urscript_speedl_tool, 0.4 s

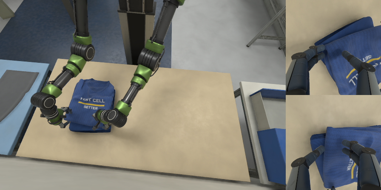R -464 825 199, 0 98 21, -1 -21 98, 44, tips 0 -31 145, 12 30 147, -12 30 146. L -254 825 166, -34 93 -9, -80 -24 54, 43, tips 0 31 146, 12 -30 147, -12 -30 147. Base. Camera 942, 1 92 39, 100 -1 0

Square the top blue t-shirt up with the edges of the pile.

speedl(in_tool([-0.002, -0.012, 0.054, 0.01, 0.02, 0.00]), a=5) # right
rq_move(165) # right
set_thumb([0.000, 0.000, 0.000]) # right
set_index([0.000, 0.000, 0.000]) # right
set_middle([0.000, 0.000, 0.000]) # right
speedl(in_tool([-0.015, -0.016, 0.052, 0.00, 0.00, 0.00]), a=5) # left
rq_move(168) # left
set_thumb([0.000, 0.000, 0.000]) # left
set_index([0.000, 0.000, 0.000]) # left
set_middle([0.000, 0.000, 0.000]) # left
set_base([0.000, 0.000, 0.000])
